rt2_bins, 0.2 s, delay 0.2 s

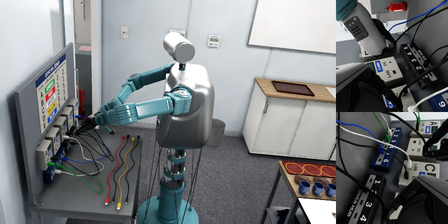R 570 -4 174, 63 -40 -67, 52 85 -1, 2, tips 15 36 124, 17 61 126, 7 45 62. L 565 157 225, 74 30 -60, -37 93 0, 1, tips 13 -35 125, 17 -57 126, 7 -45 62. Base. Camera 157 1579 1138, -4 -89 -46, -99 -1 10

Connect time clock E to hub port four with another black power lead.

0 134 124 106 128 128 149 255 128 128 128 128 128 128 128 128 128 132 105 135 128 126 99 254 128 128 128 128 128 128 128 128 128 128 128 128
